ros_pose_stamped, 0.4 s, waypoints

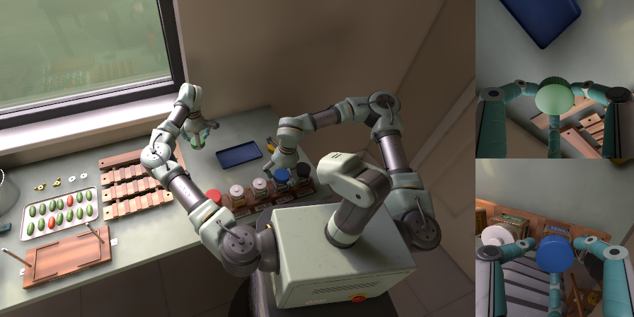R 385 20 101, 2 -1 -100, -2 -100 1, 66, tips 0 -41 144, 36 21 144, -35 20 144. L 603 330 87, 0 0 -100, -99 -12 0, 52, tips 0 34 139, 29 -17 138, -29 -18 138. Base. Camera -214 261 929, 64 -8 -76, -11 -99 1
right_pose: {position: {x: 0.3850, y: 0.0197, z: 0.1007}, orientation: {x: 1.000, y: -0.009, z: 0.009, w: 0.007}}
right_gripper: {position: 0.0661}
right_thumb: {thumb_x: 0.0000, thumb_y: -0.0412, thumb_z: 0.1437}
right_index: {index_x: 0.0356, index_y: 0.0206, index_z: 0.1441}
right_middle: {middle_x: -0.0353, middle_y: 0.0203, middle_z: 0.1439}
left_pose: {position: {x: 0.6031, y: 0.3299, z: 0.0873}, orientation: {x: 0.749, y: -0.662, z: 0.002, w: 0.002}}
left_gripper: {position: 0.0518}
left_thumb: {thumb_x: 0.0000, thumb_y: 0.0337, thumb_z: 0.1391}
left_index: {index_x: 0.0291, index_y: -0.0174, index_z: 0.1378}
left_middle: {middle_x: -0.0291, middle_y: -0.0176, middle_z: 0.1380}
base: {forward: 0.0000, left: 0.0000, turn_left: 0.000}

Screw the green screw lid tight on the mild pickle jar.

right_pose: {position: {x: 0.3850, y: 0.0200, z: 0.1005}, orientation: {x: 0.879, y: 0.476, z: 0.003, w: 0.002}}
right_gripper: {position: 0.0596}
right_thumb: {thumb_x: 0.0000, thumb_y: -0.0372, thumb_z: 0.1392}
right_index: {index_x: 0.0321, index_y: 0.0186, index_z: 0.1385}
right_middle: {middle_x: -0.0318, middle_y: 0.0183, middle_z: 0.1384}
left_pose: {position: {x: 0.6030, y: 0.3299, z: 0.0874}, orientation: {x: 0.749, y: -0.662, z: 0.002, w: 0.001}}
left_gripper: {position: 0.0369}
left_thumb: {thumb_x: 0.0000, thumb_y: 0.0156, thumb_z: 0.1301}
left_index: {index_x: 0.0118, index_y: -0.0043, index_z: 0.1301}
left_middle: {middle_x: -0.0112, middle_y: -0.0047, middle_z: 0.1299}
base: {forward: 0.0000, left: -0.0001, turn_left: 0.000}
